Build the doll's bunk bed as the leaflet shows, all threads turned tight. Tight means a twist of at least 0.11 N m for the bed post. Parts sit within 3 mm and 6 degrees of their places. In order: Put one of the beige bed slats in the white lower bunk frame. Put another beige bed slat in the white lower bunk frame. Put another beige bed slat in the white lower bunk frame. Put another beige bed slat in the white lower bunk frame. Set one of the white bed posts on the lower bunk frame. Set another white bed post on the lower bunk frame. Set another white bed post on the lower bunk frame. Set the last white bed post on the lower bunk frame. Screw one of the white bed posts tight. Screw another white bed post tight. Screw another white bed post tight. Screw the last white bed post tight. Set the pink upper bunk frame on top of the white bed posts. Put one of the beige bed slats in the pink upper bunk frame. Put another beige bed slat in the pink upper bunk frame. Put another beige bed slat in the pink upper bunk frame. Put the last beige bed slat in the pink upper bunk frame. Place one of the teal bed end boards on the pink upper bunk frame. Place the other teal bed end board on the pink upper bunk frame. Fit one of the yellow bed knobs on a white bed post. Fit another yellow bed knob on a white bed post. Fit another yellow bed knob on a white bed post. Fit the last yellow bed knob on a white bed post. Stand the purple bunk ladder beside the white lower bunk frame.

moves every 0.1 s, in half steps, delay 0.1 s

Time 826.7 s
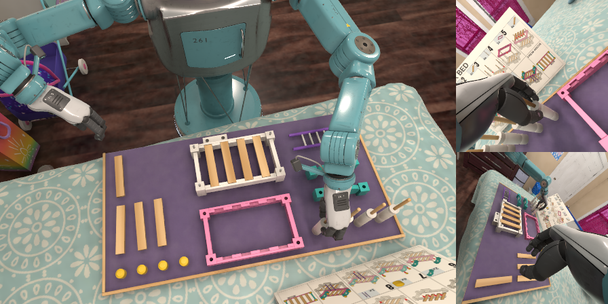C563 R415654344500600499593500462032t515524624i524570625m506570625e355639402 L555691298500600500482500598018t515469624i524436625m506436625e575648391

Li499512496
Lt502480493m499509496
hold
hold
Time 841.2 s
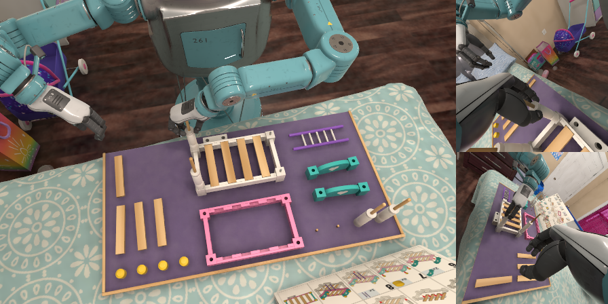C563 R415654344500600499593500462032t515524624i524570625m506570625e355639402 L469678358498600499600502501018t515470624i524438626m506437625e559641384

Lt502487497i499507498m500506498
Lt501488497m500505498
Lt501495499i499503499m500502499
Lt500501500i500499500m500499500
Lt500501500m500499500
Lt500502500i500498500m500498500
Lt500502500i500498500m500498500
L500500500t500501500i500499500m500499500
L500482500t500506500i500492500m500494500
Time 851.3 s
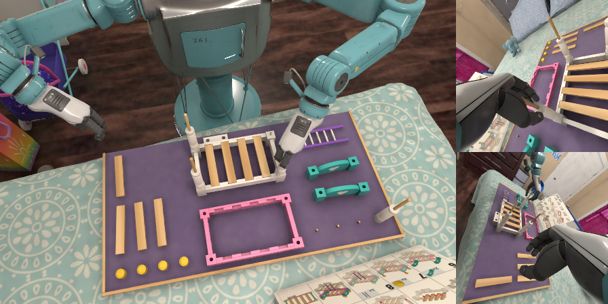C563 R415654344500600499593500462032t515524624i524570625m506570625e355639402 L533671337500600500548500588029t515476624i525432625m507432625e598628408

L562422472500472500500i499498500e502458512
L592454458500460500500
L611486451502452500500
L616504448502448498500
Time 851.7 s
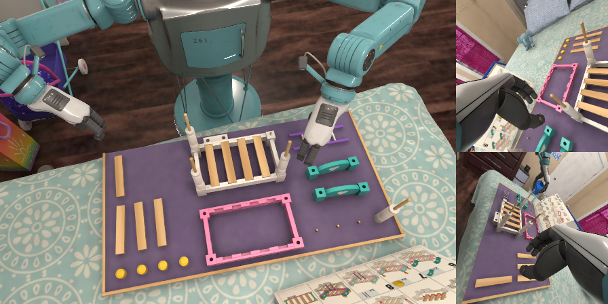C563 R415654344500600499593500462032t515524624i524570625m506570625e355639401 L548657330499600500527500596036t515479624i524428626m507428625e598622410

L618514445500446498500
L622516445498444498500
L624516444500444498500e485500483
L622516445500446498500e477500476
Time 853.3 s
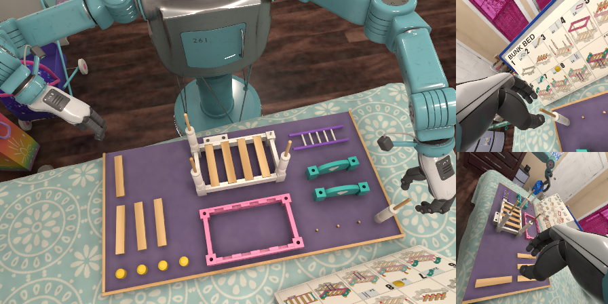C563 R415654344500600499593500462032t515524624i524570625m506570625e355639402 L599667306500600500449500586036t515479624i524428626m507428625e589626400

L500556500
L500570502
L500576502
L500572500t500497500i500503500m500503500
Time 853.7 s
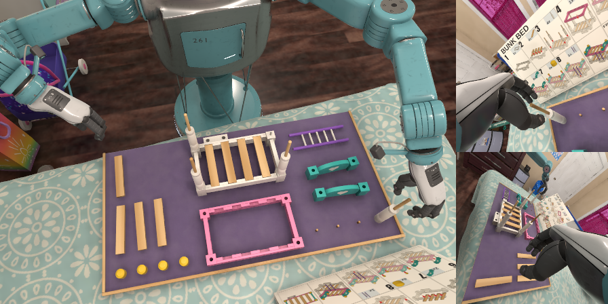C563 R415654344500600499593500462032t515524624i524570625m506570625e355639401 L600679306500600500449500586036t515479624i524428626m507428625e591633401

L500560500t500491500i500505500m500509500
L500544500t500490500i500505500m500505500
L500524500t500496500i500506500m500505500
Lt500496500i500506500m500504500
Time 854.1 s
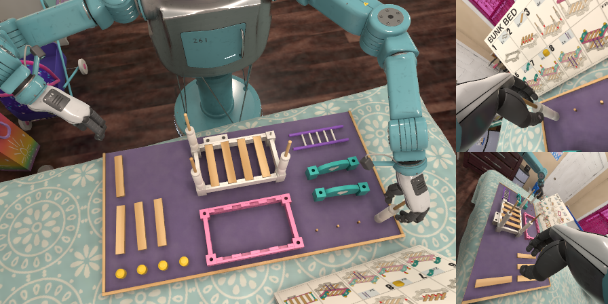C563 R415654344500600499593500462032t515524624i524570625m506570625e355639401 L600691306500600500449500586022t515471624i524432626m507434625e591638401

Lt500497499i500502499m500503499
Lt501486496i499506498m499507497
Lt503476491i498510496m499511495
Lt503474490i498512496m499512495
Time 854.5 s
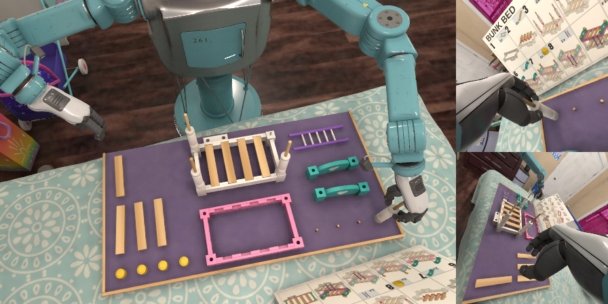C563 R415654344500600499593500462032t515524624i524570625m506570625e355639401 L600691306500600500449500586017t515469624i524436625m506437625e591638401

Lt503475490i498514496m499513495
hold
hold
Lt502477491i498513495m500511495
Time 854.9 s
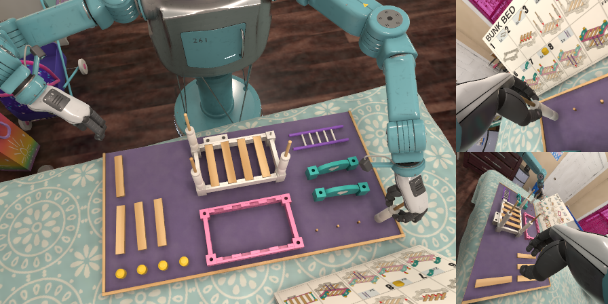C563 R415654344500600499593500462032t515524624i524570625m506570625e355639401 L599691306500600500449500586015t516467623i524436625m505438625e591638401

L500498500t501484495i498510497m501507497
L500488500t500488496i499508498m501505498
L500476500i499507498e500482500
L500466500t500488496
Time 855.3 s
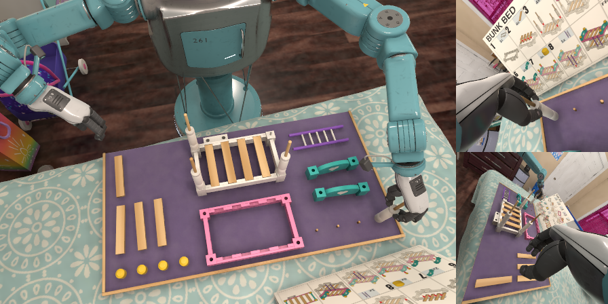C563 R415654344500600499593500462032t515524624i524570625m506570625e355639401 L599690306500600500449500586016t515468624i524436625m506438625e591636401

L498460500t500489497m500505498
L496454503t500488497
L491448508500504500500
L469450528500518500500
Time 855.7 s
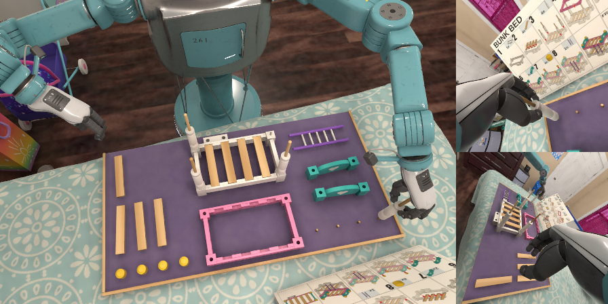C563 R415654344500600499593500462032t515524624i524570625m506570625e355639402 L599681307500600500449500586016t515468624i524437625m506438625e592632402

L442456548500532500500
L419472568500544500500t501486496m500506498e552484559
L405488579502552500500t501484495i498508498m500507498e548490562
L398496586502556502500t502483494i498509497m500508497e541498557
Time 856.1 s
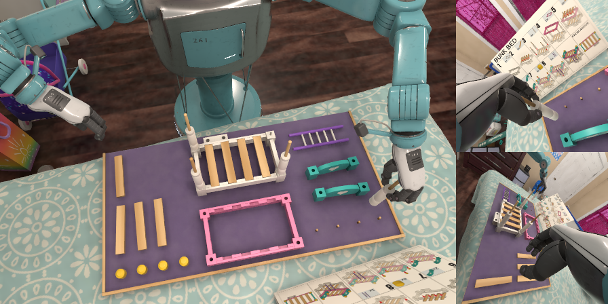C563 R415654344500600499593500462032t515524624i524570625m506570625e355639401 L586673318501600499473501596016t514468624i524436625m506437625e602628413

L396496587502558502500t502482494e532500549
L396496587502558502500t501483494
L396496587502556502500t501484494
L396498587502556502500
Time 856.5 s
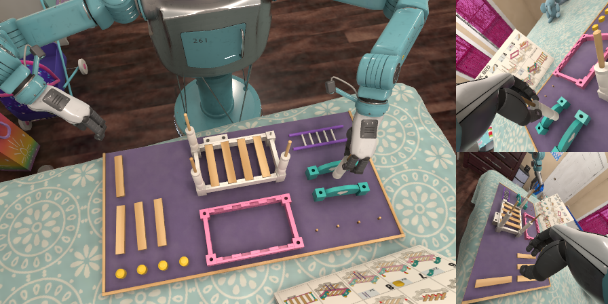C563 R415654344500600499593500462032t515524624i524570625m506570625e355639401 L564672337501600499514500599016t514468624i524436625m506437625e607629422

L396496587502558502500
L396496587502558502500e503496507
L398496584502556502500t502482494e497492496
L405496579502552502500e494494489
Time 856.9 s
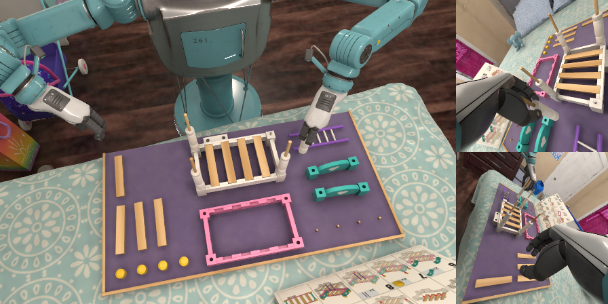C563 R415654344500600499593500462032t515524624i524570625m506570625e355639402 L542671355501600499553500585016t514468623i524436625m506437625e608628424

L415500567500546502500e490500481
L441514546500532502500e493504485
L470526526502518502500t501485495
L488520510t501487496i499507498m500506497
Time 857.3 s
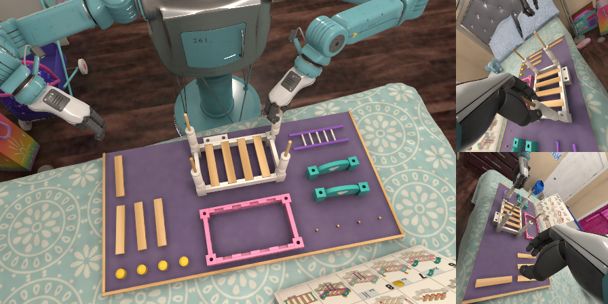C563 R415654344500600499593500462032t515524624i524570625m506570625e355639401 L528673367501600499575500567016t514468624i524436625m506437625e607629421

Lt501488497
hold
Lm500506498
L500500500500500502500
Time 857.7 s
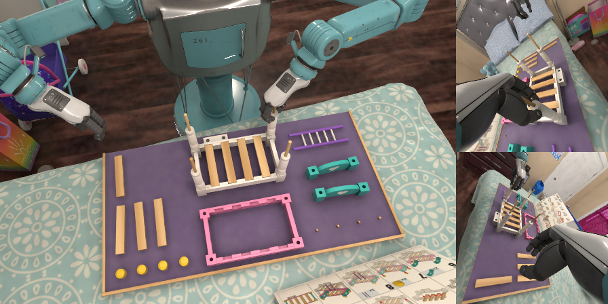C563 R415654344500600499593500462032t515524624i524570625m506570625e355639401 L527674368500600500576500565016t514468624i524437625m506438625e607629421

L502502498501500504500
L506504497503500504500
Lt501488496m500505498
L502502500i498506498
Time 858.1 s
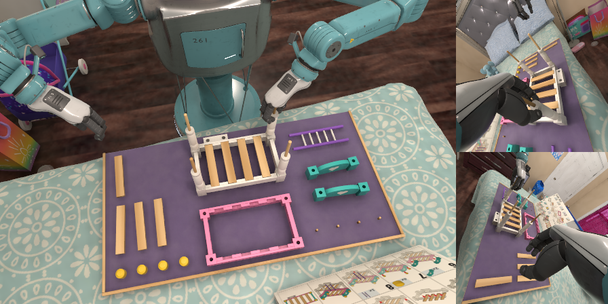C563 R415654344500600499593500462032t515524624i524570625m506570625e355639401 L527675368498600501576501565016t514468624i524436625m506437625e607630422

hold
hold
hold
L500504498
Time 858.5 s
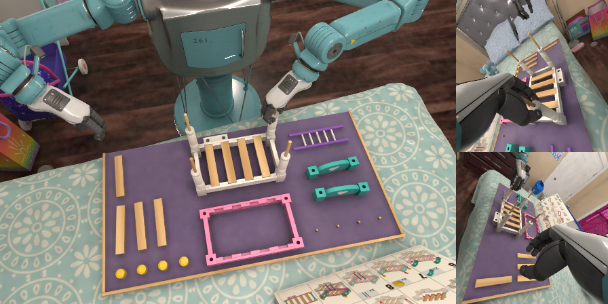C563 R415654344500600499593500462032t515524624i524570625m506570625e355639401 L527675368498600501576501565016t514468624i523436625m506437625e607630422

L500508498t502487496i499508498m500506498
L502512498
L502512500
L500510500t501487496
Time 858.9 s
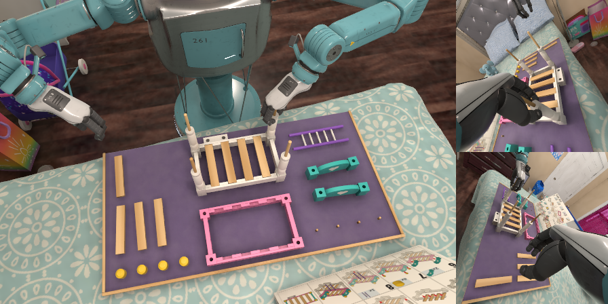C563 R415654344500600499593500462032t515524624i524570625m506570625e355639401 L527677367498600501576501565016t515468624i524436625m506437625e607631422

L498506500
L500504500
L500502500
Lt501486495m500506497
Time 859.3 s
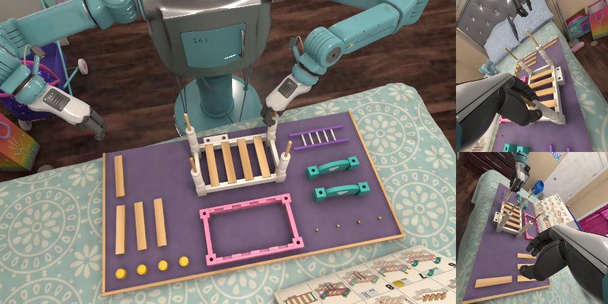C563 R415654344500600499593500462032t515524624i524570625m506570625e355639401 L527678368498600501576501565016t515468624i524436625m506438625e607632422

R502500500t500499500m500501500 Lt502483494i498509497m500508497
R519500505 Lt502482494i498510497
R545500512 Lt502483494i498509497
R581500519 Lt502480493i498510496m500509496
R611500528e536506444
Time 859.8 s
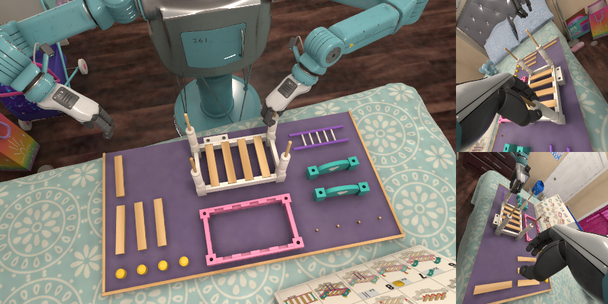C563 R424654346500600499593500462033t515523624i524570625m506571625e358640397 L527678368498600501576501565016t515468624i523437625m506438625e607632422

R628500533502500500500e550504430 Lt502482494i499509497m500508497
R635498536 Lt501486496i499507498m500505498
R633500534 Lt501484495i499508498m500506498
R626498533 Lt502482494i498509497m500507497
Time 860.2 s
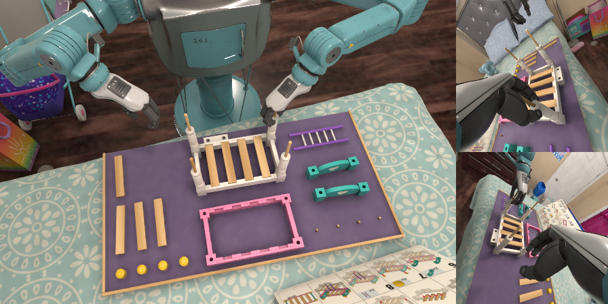C563 R452654353499600500593501462033t515523624i524570625m506571625e371641380 L527678368498600501576500565016t514468624i524436625m506438625e607632422

R602498526 Lt502480493i498511497m500509497
R573500519
R539502511 Lt501485495i499508497m500506497
R513500504 Lt502483494i498509497m500507497
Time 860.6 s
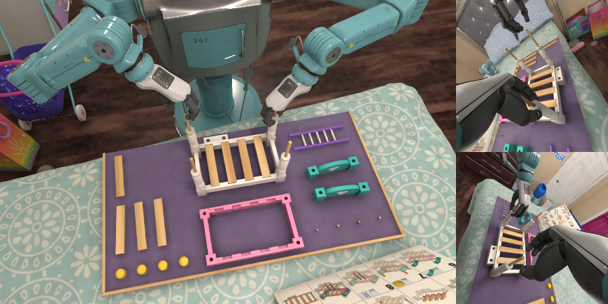C563 R469653357499600500593501462033t515523624i524570625m506571625e384640371 L527678368498600501576501565016t515468624i524437625m506438625e607632422

Lt502481494i498510497m500508497
Lt501486496i498507498m500506498
Lt501484495i499509498
Lt502482494i498510497m500508497
R500510500 Lt501489497i499506498m500505498
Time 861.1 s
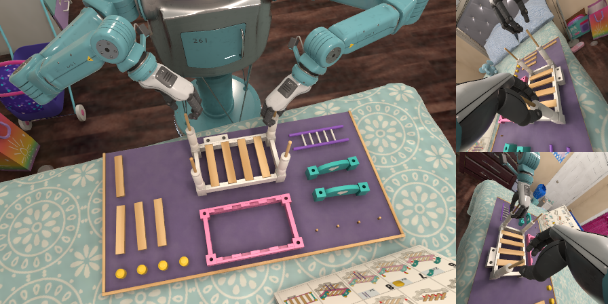C563 R469653357500600500593500462033t515523624i524570625m506571625e384641371 L527678368498600501576501565016t514468624i524436625m506438625e607632422

R500534500 L498500500498500498500t500498500i500501500m500501500
R500562498 L498498500497500496500t500501500i500499500m500499500
R500586500e479538518 Lt500501500i500498500m500498500
R500592500 Lt500502500i500498500m500498500
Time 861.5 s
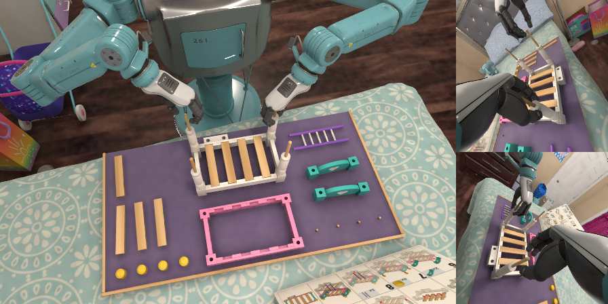C563 R469663357500600500593500462033t515523624i524570625m506571625e381646373 L527678368500600500576500565019t514470624i524435625m506437625e607631421

R500580500 Lt500502500i500497500m500497500
R500556500500494500500t500501500m500499500 L500500502500486500500t500505500i500496500m500495500
R500528500500482500500t501505499i499498499m500497499 L500500502500452500500t501505500i500497500
R500508500500474500500t500501500i500499500m500499500 L498500502500422500500
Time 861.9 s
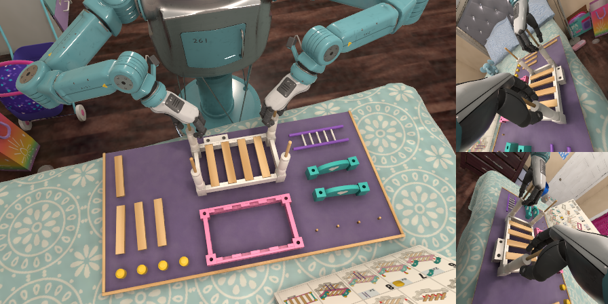C563 R469678357500600500594500465032t515523624i524570625m506571625e379652376 L527678368500600500570500572026t514473624i524432625m506432625e607631421

R500500500500470500500 L498500500500410500500i500499500
R500500498500468500500 L498500498500406500500e463482444
R500500498500466500500 L498498498500404500500
R500500500500466500500t500503500i500497500m500496500 L498500498500404500500t500496500i500504500m500503500e433476423
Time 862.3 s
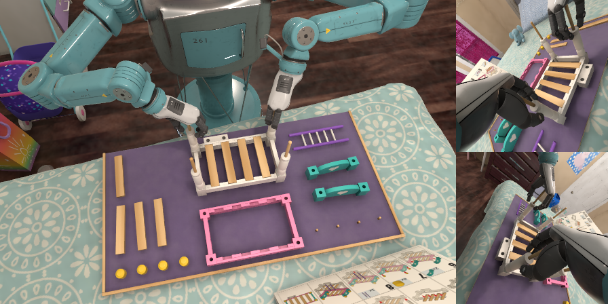C563 R469678357500600500599500488030t515524624i524569625m506570625e380653375 L527678368500600500511500599030t515476624i524430625m506431625e599628410

R500500500500468500500t500508500i500495500m500495500 L498500498500404500500t500495500i500509500m500509500
R500498500500468500500t500509500m500495500 L498500500500404498500i500505500m500505500e414454433
R500498500500468500500t500504500i500495500m500495500 L498500500502406498500t500496500i500505500m500505500e405416451
R500500500500472500500t500498500i500495500m500495500 L500500500500416498500t500496500i499500500m500500499e417418469
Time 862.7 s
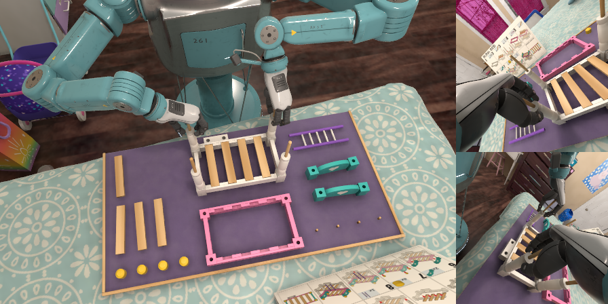C563 R469678357500600500599500512020t515530624i524565625m506565625e383654373 L527678368499600500445500583020t515471624i524436625m506435626e582617397

R500500500500484500500t500501499i499499499m500499499 L500498500500450498500
R500500500500508500500t500506498i499498499m500499499 L500500502502494500500t500499499i500502499m500502499
R498500500500550502500t501511498i499497499m500497498 L500500502502546500500t501495499i500504499m500505499
R500500500500584500500t501510498i499495499 L500500502500586500500t501493498i500506499m500506499e570502546
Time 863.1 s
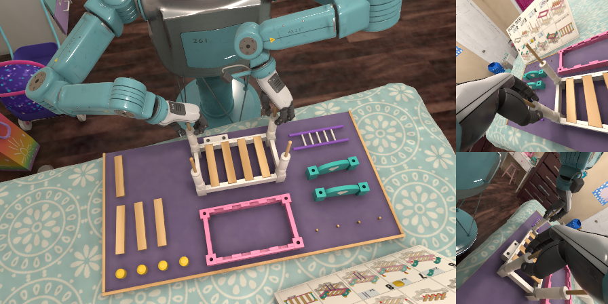C563 R469678357500600500599500514018t515531624i524564625m506564625e382654374 L527678368500600500427500568019t515470624i524437625m506436625e579613397

R500500502498600500500m500495498 L502500502500600500500t500494498i499504499m500504499
R500500502500602500500i499494498 L502500502500602500500t500493498i499505499
R502500502500602498500 L502500500500602500500t500492498m500504499e588526579
R502500502500602498500 L502500502500602502500t499491498
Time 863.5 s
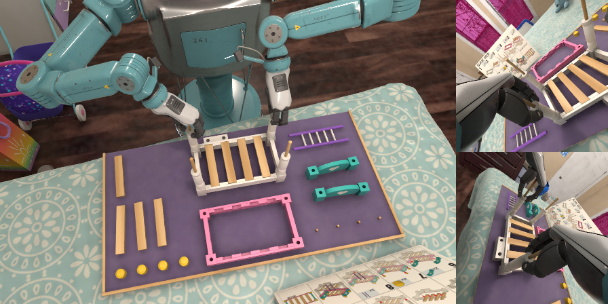C563 R469678357499600500584501445017t515531624i524564625m506563625e380652375 L527678368501600500491500600017t516470624i524437625m506437625e597616411

R502500500500598498500t502509498i499495499 L502500502500598502500
R504500499500594500500e575484457 L502500500500594502500t499492498m500504498
R502500502500590500500e577454457 L502500500500590502500i499506498m500505498
R502500502500584500500e574432462 L502500498500584502500
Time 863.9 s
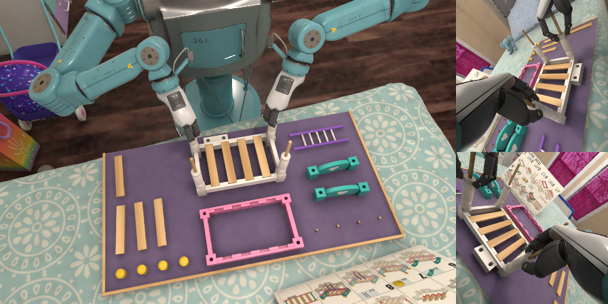C563 R469678357500600500528500404017t514531624i524563625m506563625e394648366 L527678368501600500558499581017t516469624i524437626m506437625e606621422

R502500500502584502500e576420470 L502500498500582502500e503530493
R502500500502586502500e578402479 L502500498500586500500e496552476
R502500500500590502500e579396489 L502500498500590500500
R502500498500596502500e581404499 L500500498500596500500
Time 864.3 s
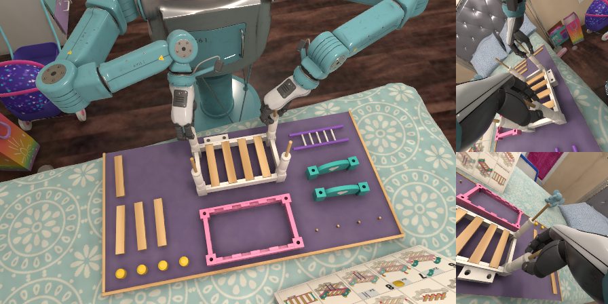C563 R470678358501600500466501406017t514531624i524563625m506563625e410629361 L527678368500600500595500532017t516470624i524438625m506437625e605629418

R502500498502600502500e575410508 L500500498500602500500
R500500498502604502500e570416517 L500500498500602500500
R500500498500592500500t502506498i500497499m500497499e559424523 L500500498500590500500t499494498i500503499m500502499
R500500498500554500500t501502500i500499500m500499500e536448520 L500500498500552500500t500499500i500501500m500501500e467510464
